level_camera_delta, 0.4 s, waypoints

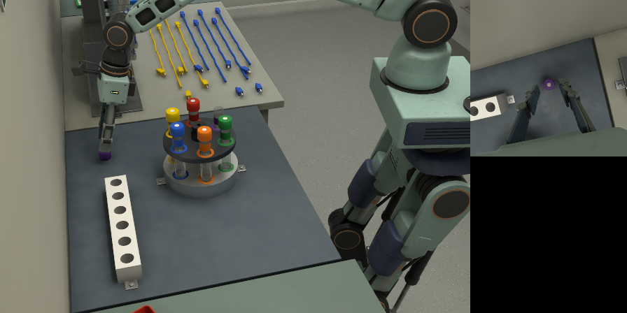R -324 793 1153, -25 97 -7, -26 0 97, 47. Camera 853, 0 59 80, 100 1 0

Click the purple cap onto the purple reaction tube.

R499527499
